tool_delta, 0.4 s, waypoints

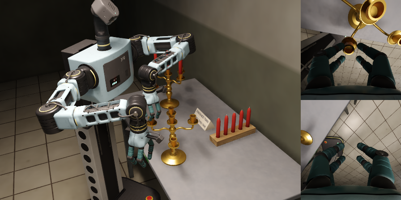R -82 742 871, 0 100 0, -44 0 -90, 28, tips 19 -22 131, 19 22 131, -19 22 131, -19 -23 131. L -51 797 1250, 0 100 0, 50 0 -87, 28, tips 19 22 131, 19 -22 131, -19 -22 131, -19 22 131. Base. Camera 1828, -3 50 87, 100 7 0

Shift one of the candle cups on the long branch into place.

R501389510501500433501t500500500i500501500m500500500r500500500 L525486437500500499501t500500500i500500500m500500500r500500500 B500500500
